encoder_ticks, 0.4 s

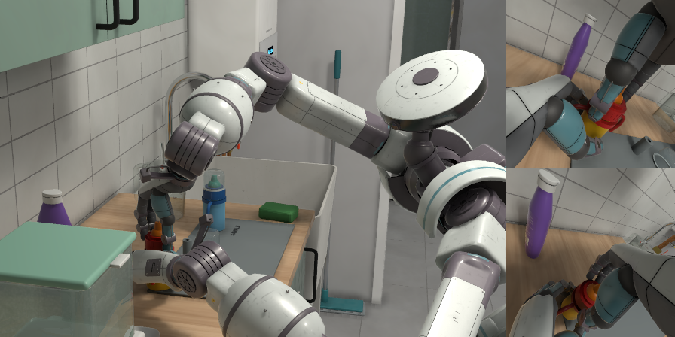R joints 155 1 -107 80 -86 106 -49, 763 132 119, -1 -1 -100, 49 -87 0, 64, tips 21 16 153, 34 100 154, 9 100 155. L joints 83 56 -37 110 89 -48 53, 763 138 48, -9 -85 -52, -100 10 1, 50, tips 22 -22 153, 30 -92 155, 6 -93 155. Torso joints 274. Base. Camera 658 1563 712, -6 -95 -29, -100 6 2
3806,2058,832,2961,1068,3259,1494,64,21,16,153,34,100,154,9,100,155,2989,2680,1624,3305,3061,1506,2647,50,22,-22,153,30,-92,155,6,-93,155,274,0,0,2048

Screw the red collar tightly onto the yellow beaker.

3786,2174,893,3122,900,3076,1173,62,21,16,153,34,99,154,9,98,155,2989,2679,1624,3303,3063,1505,2646,35,25,-56,145,30,-71,150,6,-80,152,274,0,0,2048
